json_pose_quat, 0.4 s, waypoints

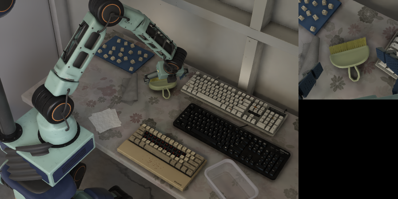R 543 -93 58, 33 41 -85, 77 -64 -1, 138. Base. Camera -599 -873 1332, 56 42 -71, 60 -80 0
{"arm": {"position": [0.543, -0.093, 0.058], "rotation": [0.119, -0.871, -0.407, -0.246], "gripper": 0.138}, "base": [0.000, 0.000, 0.000]}

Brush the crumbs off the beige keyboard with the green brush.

{"arm": {"position": [0.559, -0.078, 0.019], "rotation": [0.118, -0.871, -0.412, -0.240]}}
